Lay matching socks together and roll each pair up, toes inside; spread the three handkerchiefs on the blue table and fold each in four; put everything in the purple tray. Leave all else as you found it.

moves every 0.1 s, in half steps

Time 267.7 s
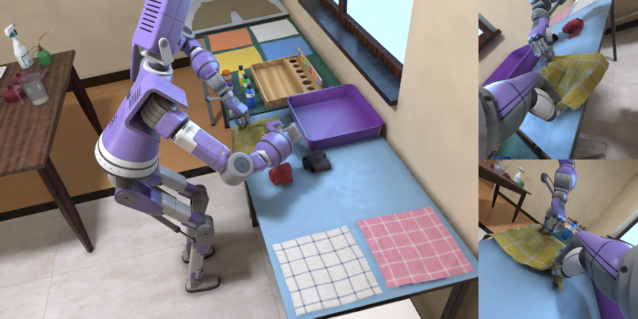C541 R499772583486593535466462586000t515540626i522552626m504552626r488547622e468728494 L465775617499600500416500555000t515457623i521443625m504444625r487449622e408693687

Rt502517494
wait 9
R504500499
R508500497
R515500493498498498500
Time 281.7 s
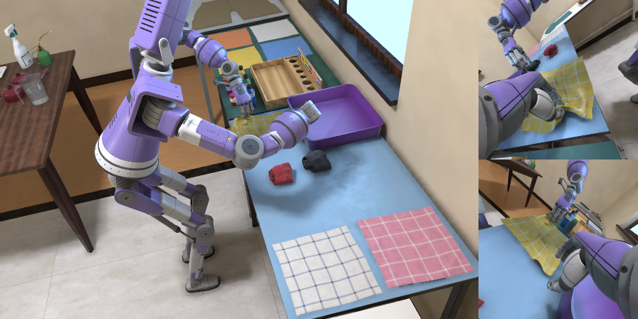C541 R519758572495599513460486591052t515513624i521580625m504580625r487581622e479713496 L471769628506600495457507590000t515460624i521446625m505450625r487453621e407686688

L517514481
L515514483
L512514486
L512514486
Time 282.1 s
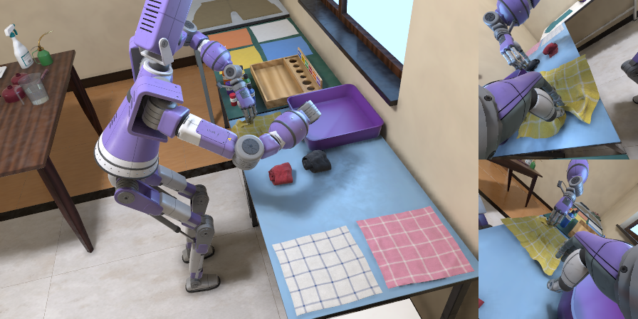C541 R519758572495599513460486591052t515513624i521580625m504580625r487581622e479713496 L475772624506600495457507590000t515460624i521446625m505450625r487453621e413687687

L510510490
L507506493
hold
hold
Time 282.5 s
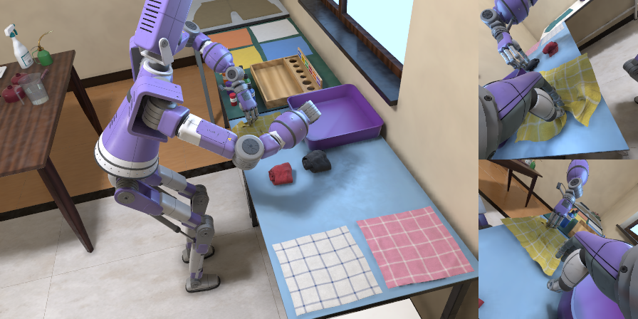C541 R519758572495599513460486591052t515513624i521580625m504580625r487581622e479713496 L476773623506600495457507590000t515460624i521446625m505450625r487453621e416688686

hold
R499502504498498500500t500502500r500496500
R497504509t501507500i500497500m500498500r500494500
R497510515496494499500t500503500i500498500r500498500
R495514519493492497500t500505500i500493500m500492500r500495500
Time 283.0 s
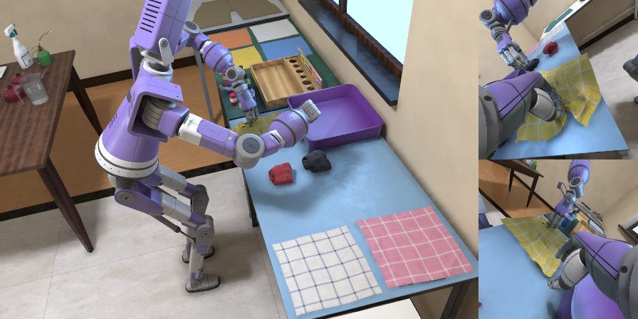C541 R518759573495599511458488590046t515517624i521578625m504579625r488576622e480713498 L476773623506600495457507590000t515460624i521446625m505450625r487453621e415688686

R494516523493490497500t500504500i500495500m500495500r500494500
R494516523493490497500t500507500i500493500m500493500
R496518521493490497500t500509500m500495500r500494500
R496520521493490497500t500506500i500493500m500492500r500494500
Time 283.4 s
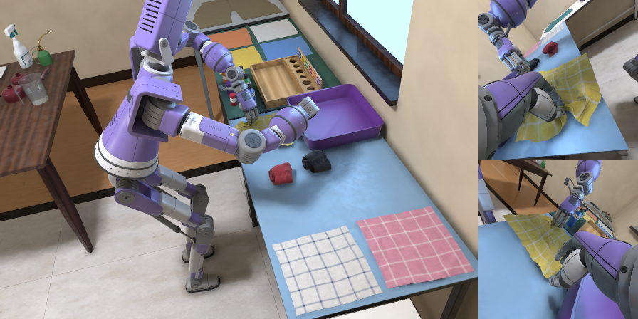C541 R517763577497600506452493587033t515524624i521571625m504571625r488570622e481713505 L476773623506600495457507590000t515460624i521446625m505450625r487453621e415688686

R495520519495490497500i500495500m500495500r500494500
R495522515495490497500t500504500i500495500m500495500r500494500
R496522513495492497500t500504500i500495500m500495500r500495500
R496522513496494499500t500504500i500495500m500495500
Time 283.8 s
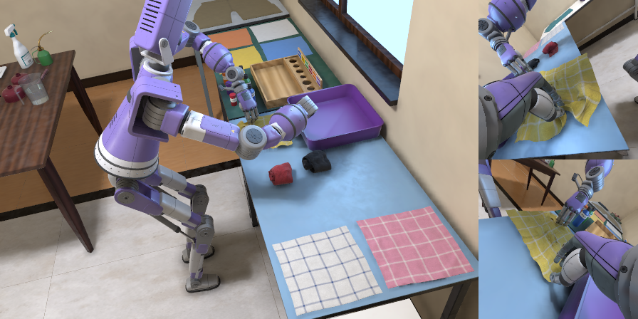C541 R516767581498600502446497584021t515529624i521565625m504565625r488563622e482714510 L476773623506600495457507590000t515460624i521446625m505450625r487453621e415688686

R498524511t500504500i500496500m500496500
R497526509t500504499m500498499
R497528507t500502500m500499500
R497524507t500503499i500498499m500499499
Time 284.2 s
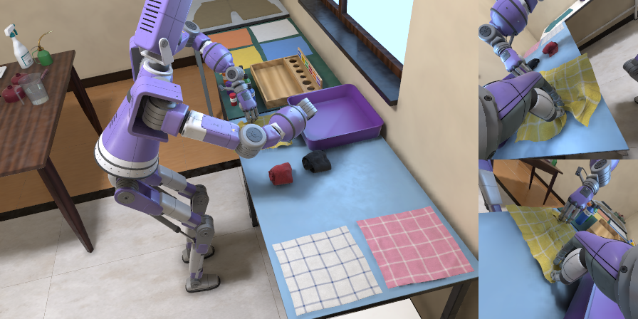C541 R516772582498600501445498583013t515533624i521561625m504561625r488561622e481715513 L476773623506600495457507590000t515460624i521446625m505450625r487453621e415688686

R499518504t500506499i500496499m500498500e499500506
R500512502t499500500i500499500m501500500
R500506500t500498501i500501501m500501501
hold
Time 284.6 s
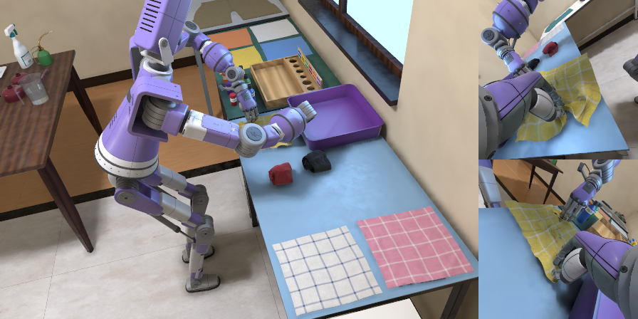C541 R515775583498600501445498583010t515535624i521559625m504560625r488561622e481715515 L476773623506600495457507590000t515460624i521446625m505450625r487453621e415688686

hold
hold
R502502500 L500502502
R502504500
R502506500 L501504504
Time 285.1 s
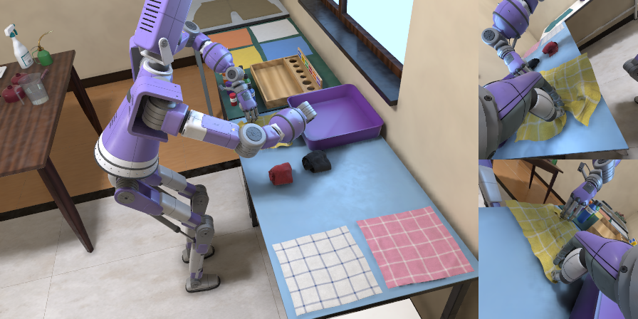C541 R515776583499600501445498583012t515533625i521560626m504561626r488561622e481716515 L476774623506600495457507590000t515460624i521446625m505450625r487453621e415688686

hold
R506504497500500498500 L501504504
R511504494
R513504492t499499500 L498502502
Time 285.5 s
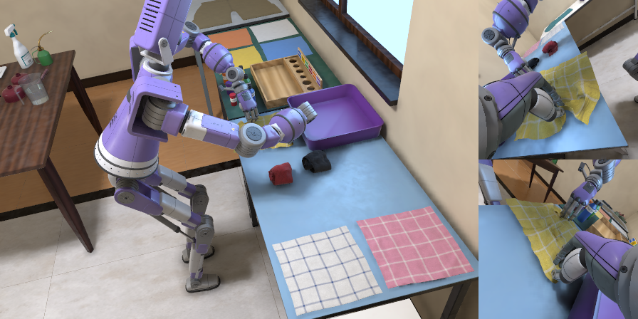C541 R517776583499600501445499583011t516535624i521560626m504561626r488561622e481715515 L476774623506600495457507590000t515460624i521446625m505450625r487453621e415689686

R512502490t499498500 L498500502
R514502489 L499500504
R514502489 L501500504
R515502491t499497501 L501502504
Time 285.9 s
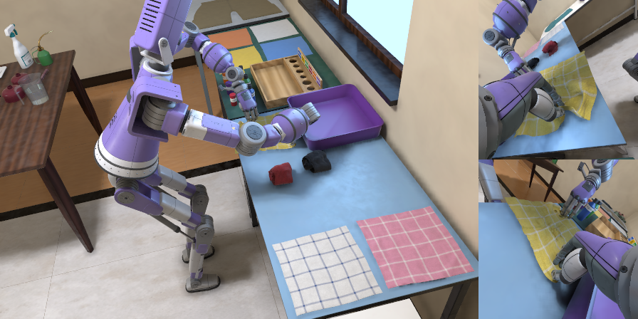C541 R519776581499600501445499583012t515534624i521560626m504561626r488561622e482715516 L476774624506600495457508590000t515460624i521446625m505450625r487453621e415689686

R515502491m500500499
R515502491 L499502504
R514504489
R512504490 L499502504
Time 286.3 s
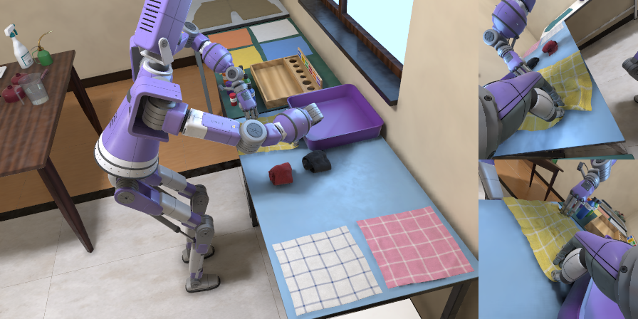C541 R522776579499600501445499583012t515534624i521560626m504561625r488561622e482713518 L476775625506600495457507590000t515460624i521446625m505450625r487453621e414689686

R514502489m500500501
R515502491 L501502504
R513502492
R507502495t500497500
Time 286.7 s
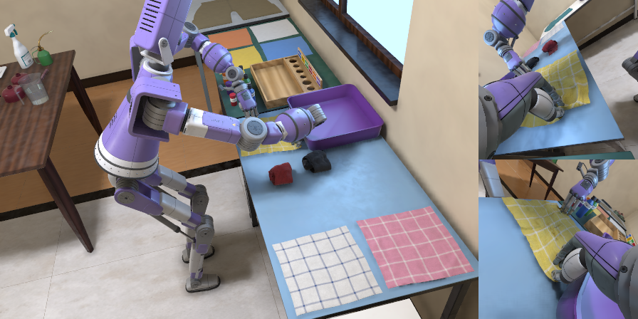C541 R525776577499600501445499583012t515534624i521560626m504561626r488561622e483712519 L476775625506600495457507590000t515460624i521446625m505450625r487453621e414689686

R504504497
hold
Rt500497501 L500500500
R500502500t500497501
R500496500 L498500502t501493497i499505498m500500499r500498500
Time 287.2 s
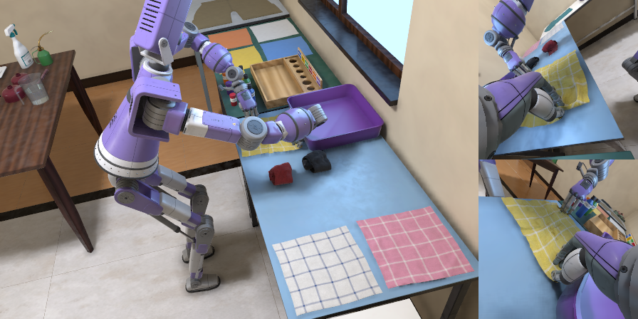C541 R525776577499600501445499583013t515533624i521560626m504561626r488561622e483712520 L476775625506600495457507590000t515460624i521446625m505450625r487453621e414689686

R502492498t500497501i500501500m500501500r500501500 L497500507t500499500i500501500m499496500r500493500
R502486498 L497500507t500507500i500494500m499490500r500491500
R500484500t500501500 L497500507t500504501i500497501m500493501r500492500
R498486502 L497498507t500510501i500491501m500490501r500489500
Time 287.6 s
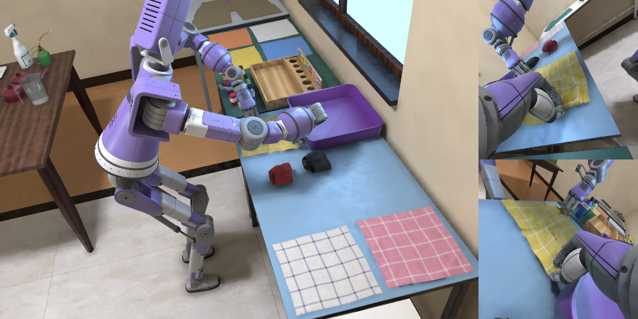C541 R525774577500600501445499583016t515530625i521561626m504561626r488562622e483711519 L475775627506600495457507590006t515464624i521442625m504443625r487445621e413689687

R500486502 L497498507t500504500i500497500m500497500r500494500
R500486500 L497500507t500508500i500493500m500493500r500491500
R500484500i500501500m500501500 L497500507t500501500i500499500m500499500r500499500
R500486500 L497500509t500506500i500494500m500494500r500494500
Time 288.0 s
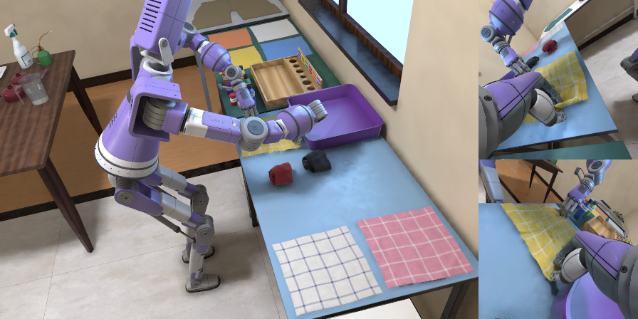C541 R525771577500600501445499583015t515531625i521561626m504562626r488562622e483711517 L474775628506600495457507590019t515470624i521436626m504436625r487436621e411689687

R498486498500502500500t500499500i500502500m500502500r500502500 L497498507t500502500i500498500m500498500r500498500
R483484497500512500500t500497500i500503500m500503500r500503500 L497492505t500507500i500493500m500493500r500492500
R468482491500524502500t500499500i500501500m500501500r500502500 L496482503t500501500i500499500m500498500r500498500
R457484489502532502500t500496500i500504500m500504500r500504500e480514412 L498478502t500506500i500494500m500494500r500494500
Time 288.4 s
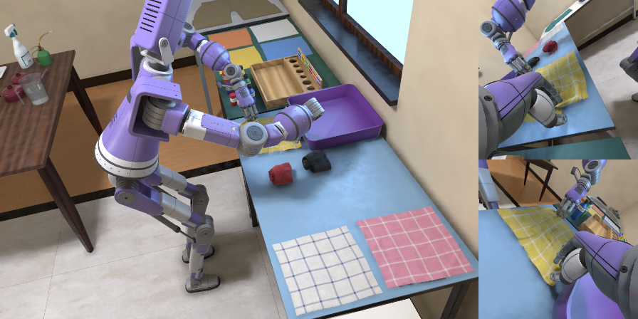C541 R522767576499600501452499588020t515530625i521564626m504564626r488565622e482712509 L474773629506600495457507590029t515475624i521431626m504431625r487430621e409688687

R457484489502534500500t500499500i500501500m500501500r500501500 L498476502t500502500i500499500m500499500r500499500
R456484492500532500500t500494500i500506500m500505500r500505500 L498478502t500505500i500495500m500495500r500496500
R456482492500532502500t500499500i500501500m500501500r500501500 L499478504t500502500i500499500m500499500r500499500
R455482490500532502500t500494500i500506500m500506500r500506500 L501476504t500504500i500496500m500496500r500496500
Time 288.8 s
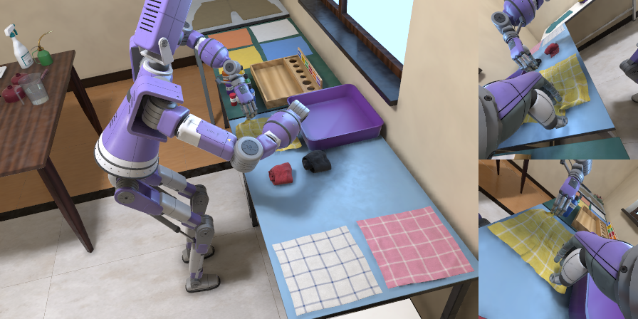C541 R514764574500600501471499596026t515526625i521568626m504567626r487568622e478714493 L473769630506600495457507590035t515478624i521428626m504428625r487428621e407686688

R457484489500532502500t500499500i500501500m500501500r500501500 L498478500t500502500i500498500m500498500r500498500
R458488491500534502500t500494500i500506500m500506500r500506500 L497482496500490502500t500503500i500497500m500497500r500497500
R458494493500534502500t500499500i500500499m500500499r500500499 L499484492500478502500
R459496495500534500500t500494500i500505500m500505500r500505500 L500484488500474502500t500503500i500497500m500497500r500497500e492484503
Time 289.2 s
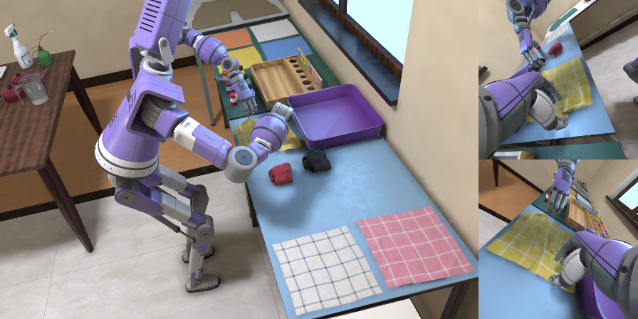C541 R504761572500600502498498600035t515522625i521572625m504572625r487572622e473714483 L473764629506600495450507587042t515481624i521425626m504425625r487424621e405685689

R459496495500534500500t500499500i500501500m500501500r500501500 L499486484500474502500i500498500m500498500r500498500
R459494495500534500500t501495499i500505500m500505500r500506500 L499486484501472504500t500503500i500498500m500498500r500498500
R459494495500534500500t501499500i500501500m500501500r500501500 L498486486501472504500i500498500
R459496495500534500500t500495500i500505500m500505500r500505500 L498484486501472504500t500502500m500498500r500498500
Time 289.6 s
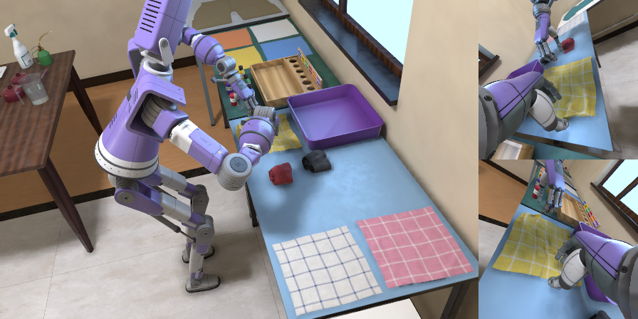C541 R496760571501600501522498598042t515518624i521575625m504575625r487576622e468715476 L473761626504600497435505576047t515484624i521422626m504422625r487422621e404683689

R460496493500534502500t500498500i500502500m500502500r500501500 L498484486500472502500t500502500i500498500m500498500
R460496495500534502500t500495500i500504500m500505500r500505500 L500486486500472502500i500498500m500498500r500498500
R460496495500532500500t500497500i500503500r500503500e484510491 L500488488500474502500
R475496496500520500500 L501492492500484502500
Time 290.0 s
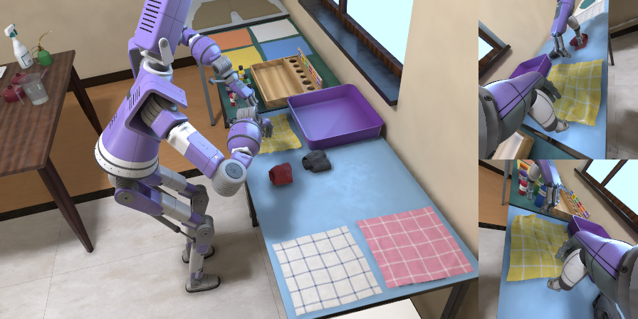C541 R488759570501600502544498590050t515514625i521579625m504580625r487580622e464718474 L473758624503600498422504562051t514486624i521420626m504420626r487420621e403683689

L500496498
L500500500500498500500
R500500502500500500500
R500500502
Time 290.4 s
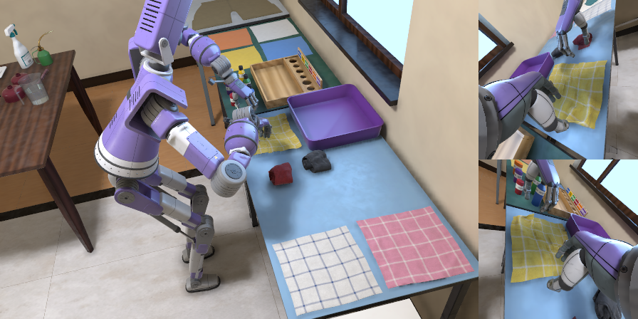C541 R486759569501600502547498588052t515514625i521580625m504581625r487581622e464718473 L473758623503600498420504559051t514486624i521420626m504420626r487420621e403683689

hold
B499500500
B490500500
B476500500
